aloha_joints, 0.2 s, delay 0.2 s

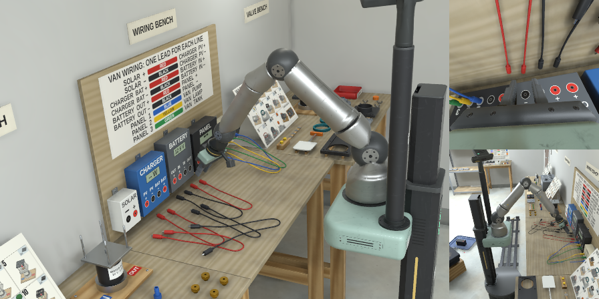R joints -15 38 -17 107 16 2 1, 666 -17 89, 56 -13 -82, 23 97 0, 30. Torso joints 489. Base. Camera -273 1567 951, 43 -81 -39, -90 -44 -8
[-0.262, 0.666, -0.304, 1.870, 0.287, 0.034, 0.023, 0.28, 0.489, 0.000, 0.000, 0.000]

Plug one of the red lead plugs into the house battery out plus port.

[-0.166, 0.842, -0.221, 1.719, 0.277, -0.005, 0.013, 0.28, 0.489, 0.000, 0.000, 0.000]
